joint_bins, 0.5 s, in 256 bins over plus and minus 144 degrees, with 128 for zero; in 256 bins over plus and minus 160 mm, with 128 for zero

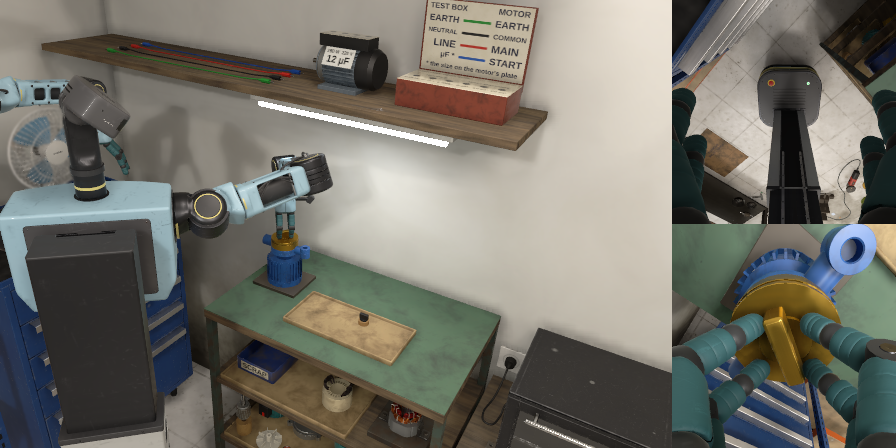R joints -46 108 29 91 102 -71 -165, 450 -476 186, 0 -1 -100, -100 10 0, 22, tips 18 -20 131, 19 18 131, -19 21 131, -19 -18 131. L joints 144 8 -131 80 -31 81 -44, 473 42 416, 0 0 -100, 0 -100 0, 112, tips 19 66 131, 19 -66 131, -19 -66 131, -19 66 131. Torso joints 814. Base. Camera -1115 -223 1038, 86 -23 -46, -24 -97 4

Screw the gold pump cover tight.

129 128 126 128 128 128 180 37 128 125 128 128 123 128 128 129 128 128 133 128 128 128 128 128 128 128 128 255 128 128 128 128 128 128 128 128 128 128 128 128 127 128 128 128
